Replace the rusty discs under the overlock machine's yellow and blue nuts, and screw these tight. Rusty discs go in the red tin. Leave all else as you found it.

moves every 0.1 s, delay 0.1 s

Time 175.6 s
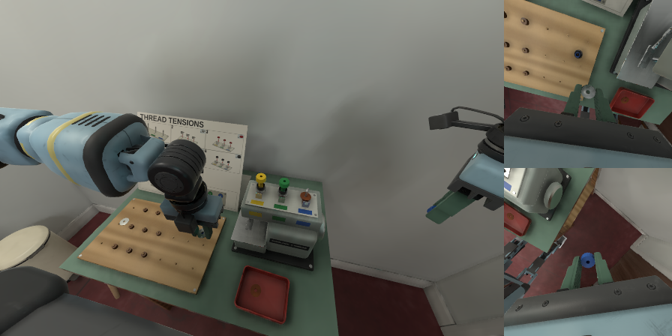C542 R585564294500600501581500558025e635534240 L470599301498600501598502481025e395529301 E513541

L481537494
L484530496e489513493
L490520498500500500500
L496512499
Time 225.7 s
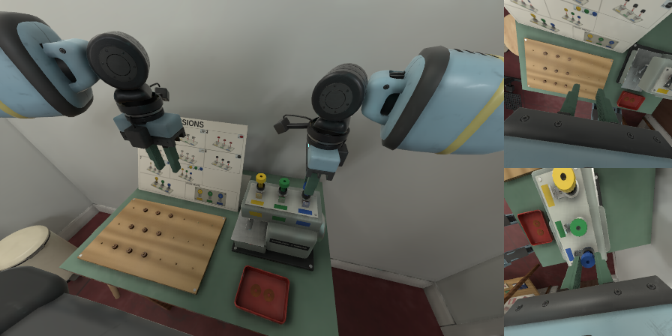C542 R536574318500600500523500597025e598518273 L452563325500600501597500477031e384515289 E513541

R500501500500462500500
R500500500500451500500e500506502
R500500500500446500500
R500500500500445500500
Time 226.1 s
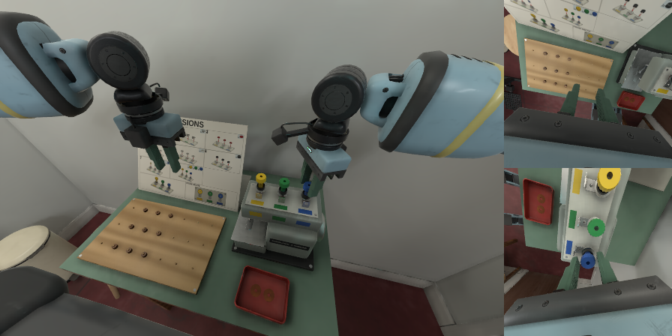C542 R536574318500600500469500595033e598521274 L452563325500600501597500477031e384515289 E513541

R501500500500446500500e501505501
R500500501500446500500
R500500500500445500500
R500501500500445500500e501507501
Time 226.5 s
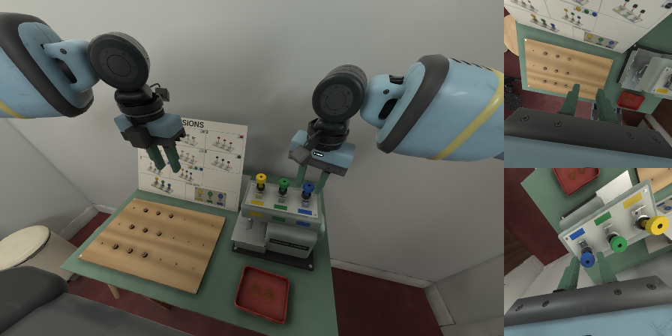C542 R536574319500600500409500541033e599524274 L452563325500600501597500477031e384516289 E513541

R500500500501446500500
R500500500501446500500e500504501
R500500500500445499500
R500500500500445499500
